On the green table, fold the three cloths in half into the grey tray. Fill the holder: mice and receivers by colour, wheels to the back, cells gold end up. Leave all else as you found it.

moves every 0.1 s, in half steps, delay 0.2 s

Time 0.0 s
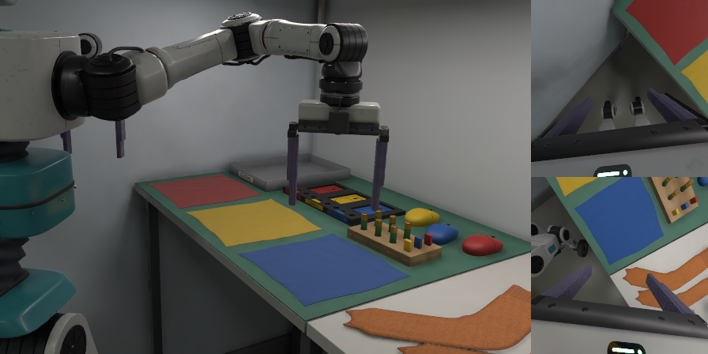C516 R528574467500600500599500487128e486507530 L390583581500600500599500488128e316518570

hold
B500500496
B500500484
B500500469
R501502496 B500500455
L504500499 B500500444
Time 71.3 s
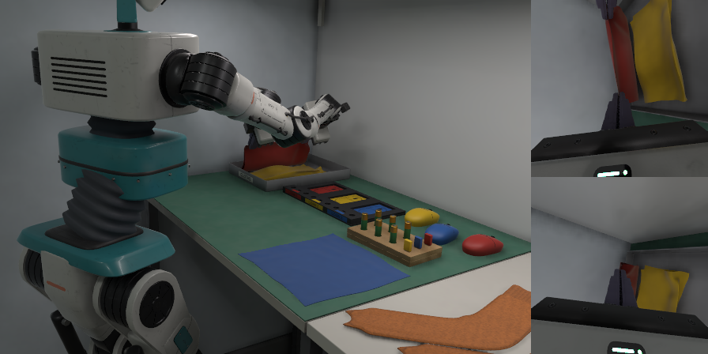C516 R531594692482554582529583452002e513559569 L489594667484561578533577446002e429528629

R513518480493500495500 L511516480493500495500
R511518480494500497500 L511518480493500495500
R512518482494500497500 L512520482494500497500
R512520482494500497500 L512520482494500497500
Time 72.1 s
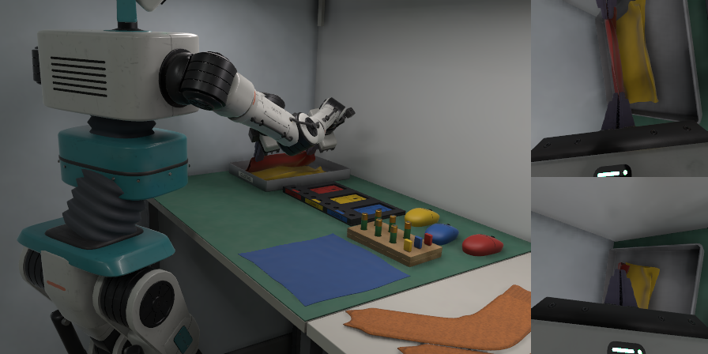C516 R536602684485563576534576444002e517563564 L494602659488569571537570438002e432532626

R510520485494500497500 L510520483494502497500
R510522483491500495500 L510520483493500495500
R510522483491500495500 L510522483493500495500
R510520485493500495500 L510522485492500497500
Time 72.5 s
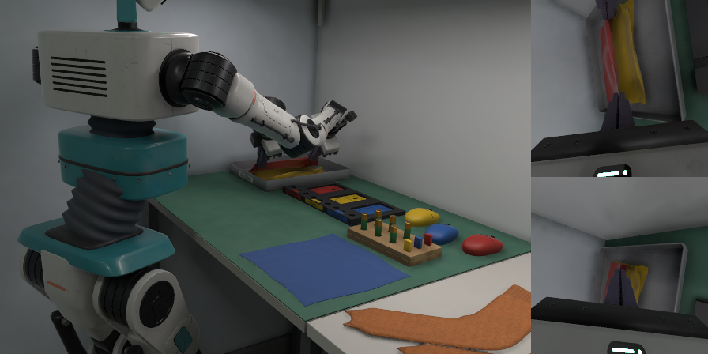C516 R538606680487567573536572440002e517564562 L496606655491573568539565435002e432535625

R510518486493500495500 L508518487494500497500
R509516489 L507514489495500497500
R505512491496500499500 L505512491495500497500
R503508494 L503510494
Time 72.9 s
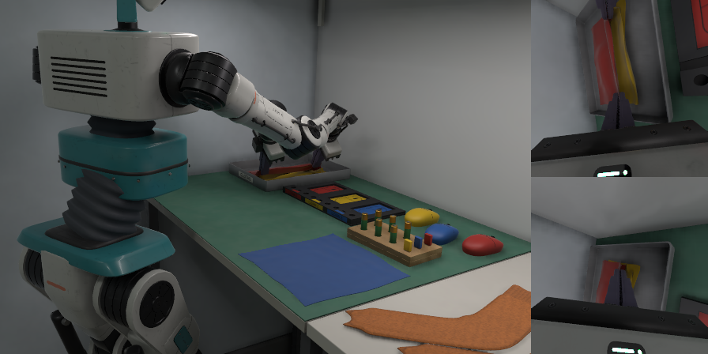C516 R540611677489572569538567436002e518564561 L498611652493577564540561432002e433537624

R502504498
hold
hold
R500500500500500498500
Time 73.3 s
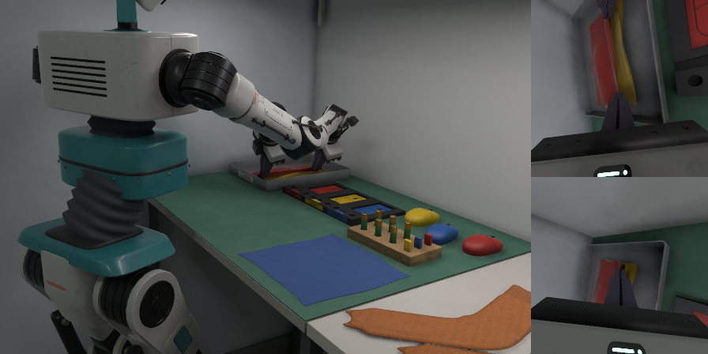C516 R541612675489573568538566435002e518564561 L499612651493578562541559431002e433538623

R500500500
hold
hold
R502502498 L502500498498500500500
R502502498498500500500 L503502495
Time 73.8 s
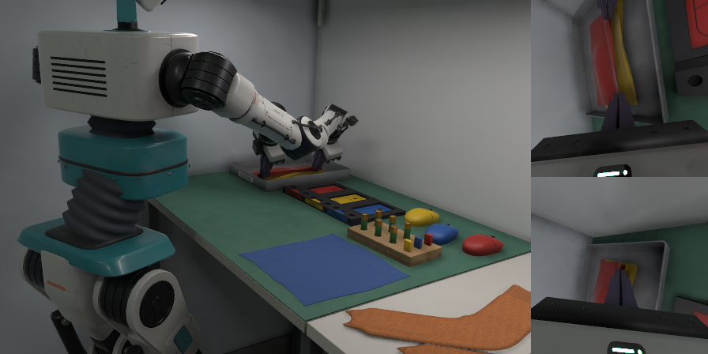C516 R541612675490573568539566435002e518565560 L499612651493578563541559431002e433538623

R503504495 L505504493498500498500
R503504494498500498500 L505506491498500498500
R507506491496500499500 L505506491496498499500
R507508491496500499500 L505506491495498497500e498514500
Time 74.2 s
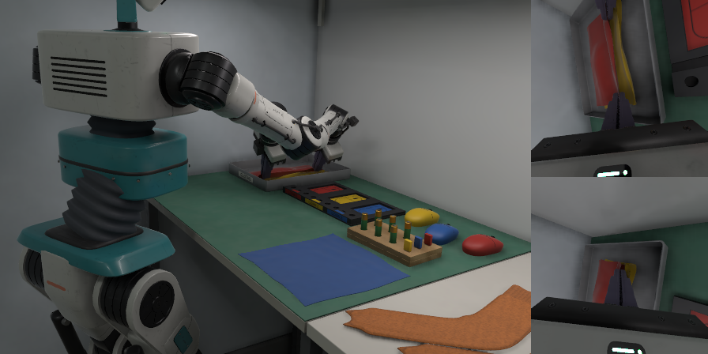C516 R541613675490573567539565435002e518564560 L499613650494579561541558430002e433539623

L503504494
R500502498
hold
hold
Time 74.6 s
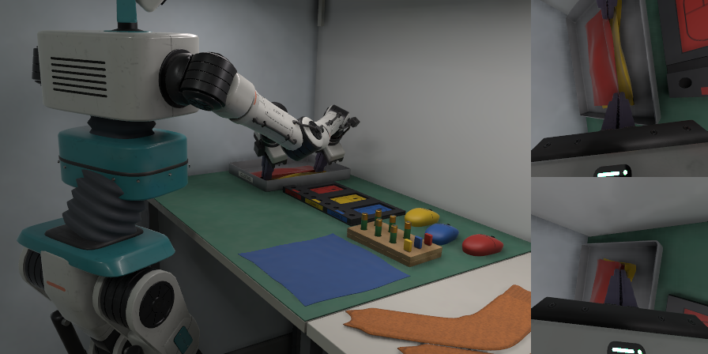C516 R542614673490575566539563434002e519565560 L500614648495580560543556429002e433541623

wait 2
R500502500 L500502500
R500504500 L500504500
L500504500
R500504500 L500504500
hold
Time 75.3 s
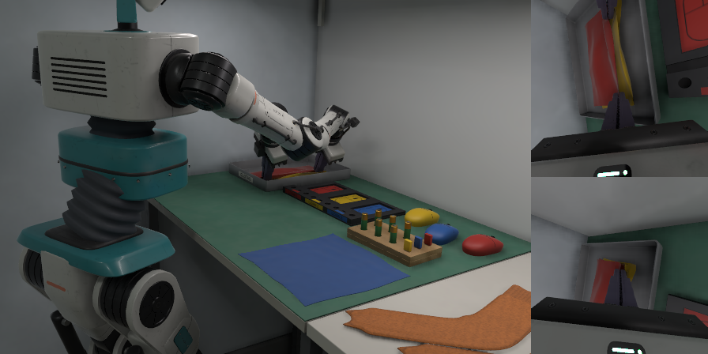C516 R542614673491575566540563433002e519565560 L500614648495580560543556429002e433541622

hold
R502502500498500498500 L500504498498500500500
R504502497497500496500 L501504496
R503504495497500496500 L503504494496500499500
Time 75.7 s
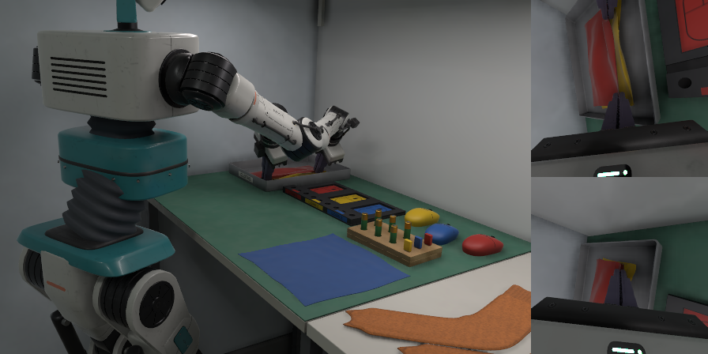C516 R542614673491575566540563433002e519565560 L500614648495580560543556429002e433541622

R505504491495500497500 L505504491494502497500
R507504489494500497500 L505504491494500497500
R509504489494500497500 L507504489494500497500
R509504489494500497500 L509504489494500497500
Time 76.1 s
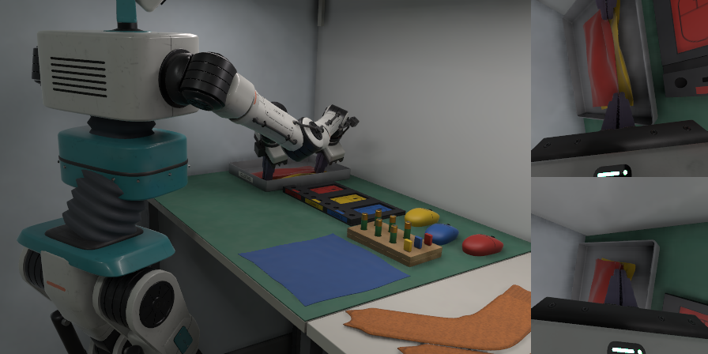C516 R543615672492576564541561432002e519565559 L501615647496581558543554427002e432541623

R509504489494502497500 L507504489494500497500
R509506489493502495500 L507504489494500497500
R509506489491500495500 L507504489494500497500
R509504489492500497500 L507504489494500497500
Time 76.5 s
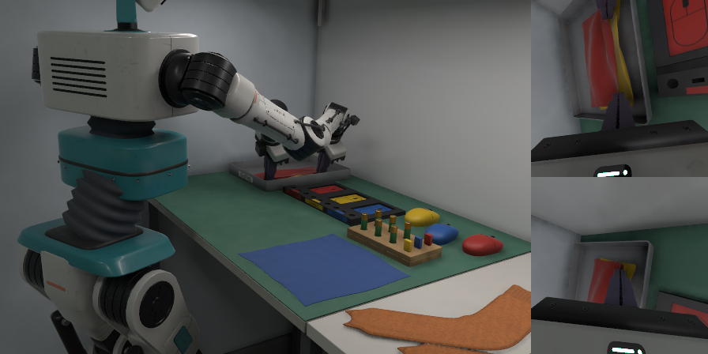C516 R544615669495579561542557429002e520564559 L502615644498584554544549425002e432541623

R507504489494500497500 L507504489494500497500
R507504491494500497500 L505504491494500497500
R507506491494500497500 L505504493495500497500
R505504493 L503504494495500497500
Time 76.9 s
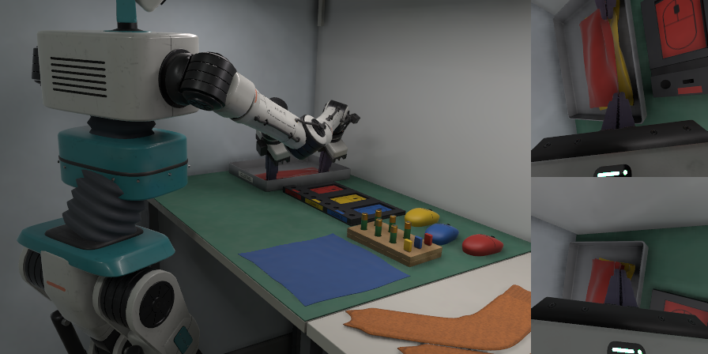C516 R546615667497582557544553427002e521564559 L504615642500586550545545423002e432541623

R503504495496500499500
R502504498498500498500 L502504498
hold
hold
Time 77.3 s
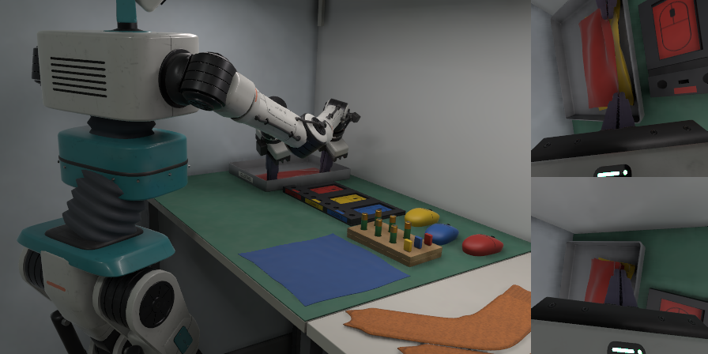C516 R547615666497584555544550426002e521563559 L504615641502587549546543422002e431541624

hold
R502498500 L500498498
R502492500498502502514 L500492498498498500513
R502492500 L500492502
hold
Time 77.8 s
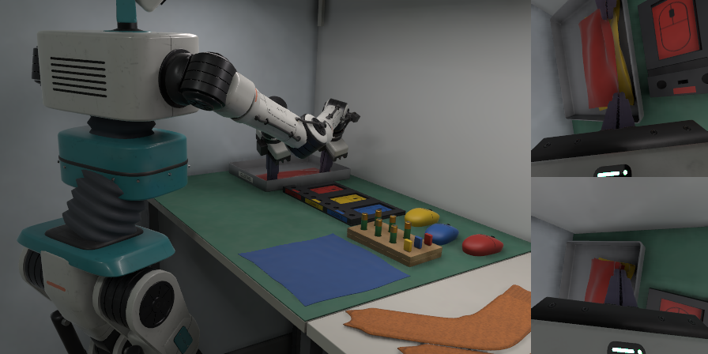C516 R547615666498584555545550426002e521563559 L504615641502587548546542422002e432541624

hold
hold
hold
R498498500500500498505 L500498498500500500505
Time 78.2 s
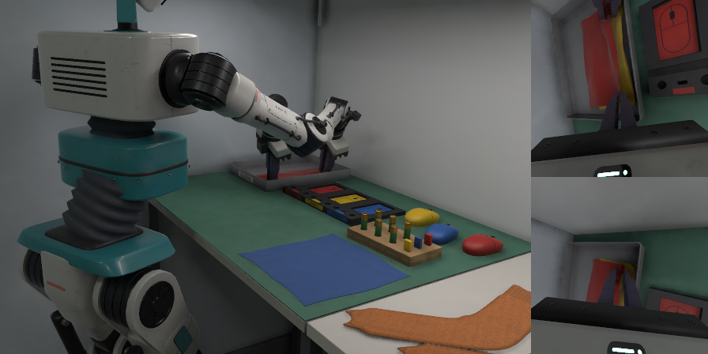C516 R547614666497584554543550425016e522562559 L504614641501588548547542422016e432541624

R499490496498500498500 L499490496498500498500
R501480490495500497508 L501478492495500497508
R504468485493500495500 L504466487493500495500
R505460477489500493505 L507460481489502493505
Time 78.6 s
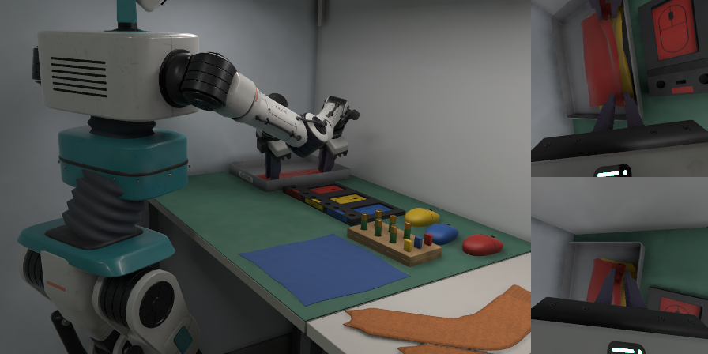C516 R547613665498584554544549425021e522562559 L504613640501588547547541422020e431540625

R510454466485502492500 L510458472487504494500
R514456456485506492503 L516456466485506492503
R521460449485510492500 L519460461485510492500
R525466446483516492500 L521464461487516494500
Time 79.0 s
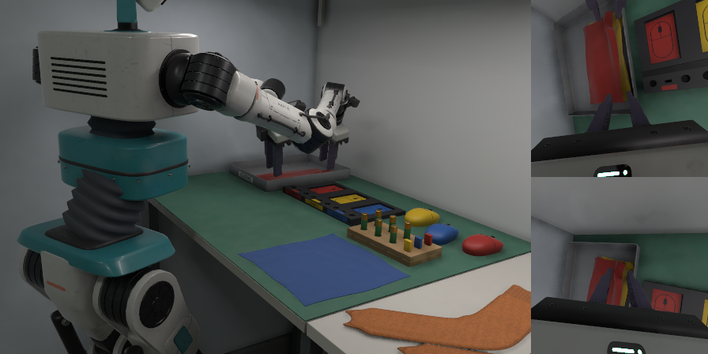C516 R548604660503588547546540421034e525559558 L506604636506591541547533418033e429536628

R525470444483520494500 L521470461487520494500
R526474440485522494503 L521474463487522496504e497484505
R526478438487524496500 L519480465489524495500
R526482436487524496500 L518482465491524495500
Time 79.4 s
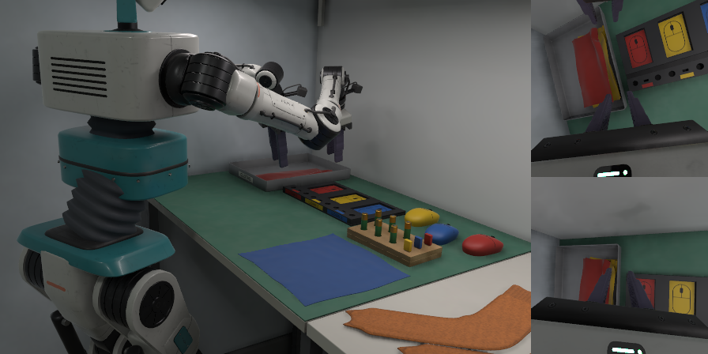C516 R553596648513593535538528412037e529556555 L510596627515594529539521410036e428534630

R521486435488524498500 L512486468492524497500
R517488433488524498500 L510488468492524499500
R513490432488524500500e517496474 L508488469492524499500
R509492432488524500503 L508490469492524499503
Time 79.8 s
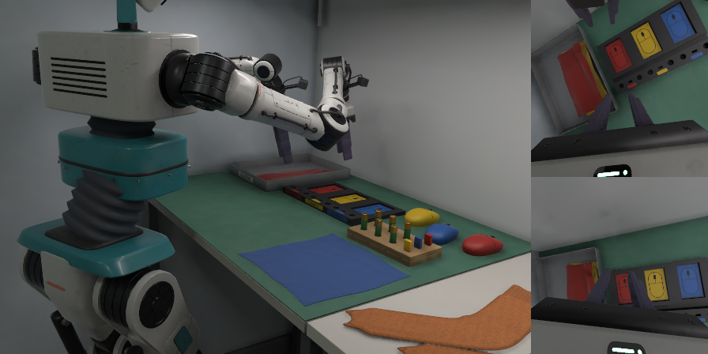C516 R558592634521595523521519404040e532556549 L514592619522596519522514403040e428532631

R507492430490524499500 L506490471492524499500
R505490431490524499500e521488465 L504492471492524499500
R503490431490524501500e529472460 L502492471494524501500
R501492431492524501500e528470456 L500492472494524501500
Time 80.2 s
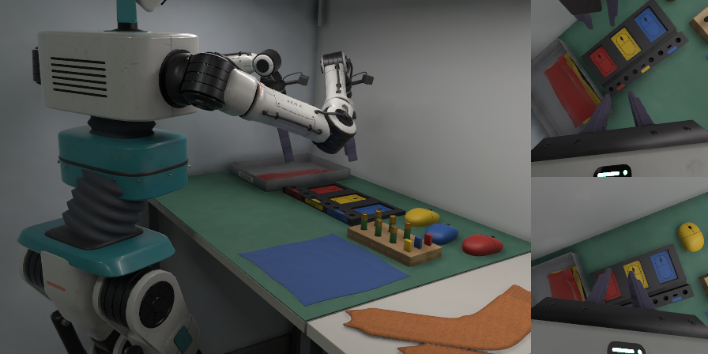C516 R560590618526596511503511401042e535556543 L515589613525596508503507400043e427532631

R497494430492524501500e524474456 L498492474494524501500
R495494432492524503500e522472455 L497494476496524501500
R493496432494524503500e522470451 L495496478496524501500
R491496433494524503500e519470449 L495496478496524501500
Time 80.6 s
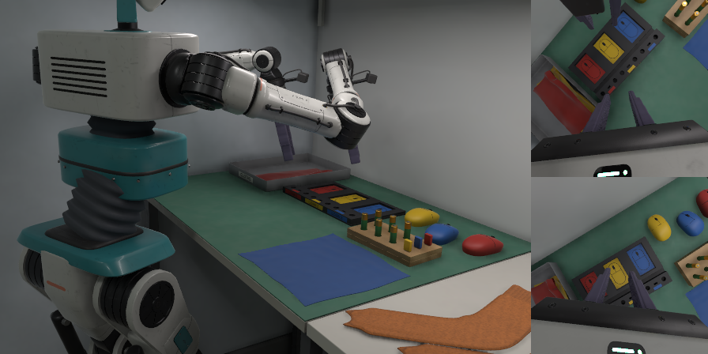C516 R560588603527596501484505401043e541551533 L515588606525597499485503401043e428532631

R489496433494524503500e516470451 L493498479498524500500
R487498435496524503500e513468450 L491498481498524500500
R488500443498522502500e510472454 L492498485498520500500
R492498453498518502500e507476461 L492500489498516500500
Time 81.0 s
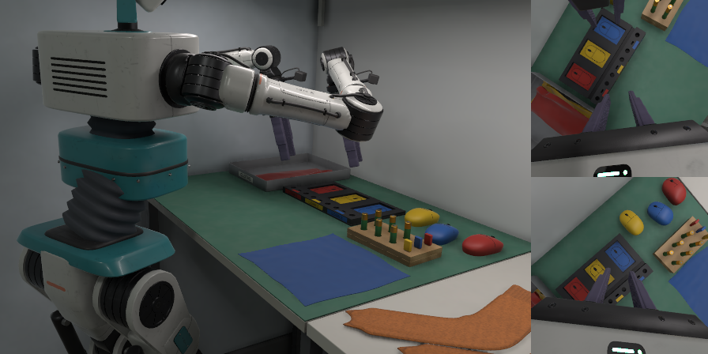C516 R558587588525596492466501406043e545544521 L514587602524597492466500406043e427533631

R491500465498512502500e504482471 L495500493500512500500
R493500477500508500500e502490482 L495500495500510500500
R498500488500506500500e501494490
R499500496
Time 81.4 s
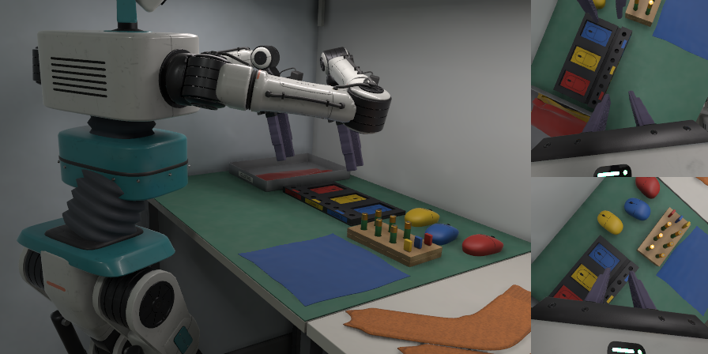C516 R555587577523597488454500411043e547539512 L512587599523597488454500411043e427533631

hold
hold
B499500499
B497500492
B494500480
